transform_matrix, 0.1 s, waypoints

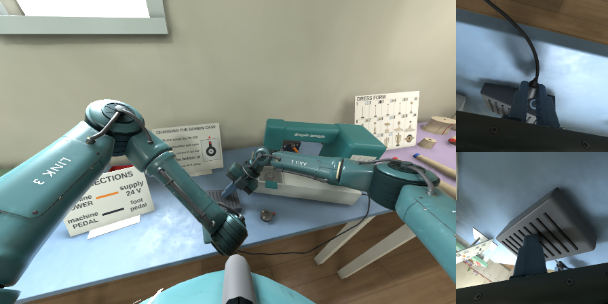R 470 32 52, -17 63 -76, -31 -77 -56, 0. L 356 36 33, 49 13 -86, -25 97 0, 13. Base. Head 3 38. Camera 113 4 530, 79 4 -61, 5 -100 0
right matrix: 0.937 -0.306 -0.170 0.470 -0.137 -0.767 0.627 0.032 -0.322 -0.564 -0.760 0.052; gripper: 0.000
left matrix: -0.835 -0.253 0.489 0.356 -0.218 0.968 0.128 0.036 -0.505 0.000 -0.863 0.033; gripper: 0.013
base: 0.000 0.000 0.000
head: 0.050 0.662

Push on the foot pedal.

right matrix: 0.935 -0.308 -0.173 0.469 -0.139 -0.770 0.622 0.031 -0.325 -0.558 -0.763 0.038
left matrix: -0.842 -0.258 0.474 0.362 -0.224 0.966 0.128 0.050 -0.491 0.001 -0.871 0.033; gripper: 0.000
base: 0.000 0.000 0.001
head: 0.046 0.662
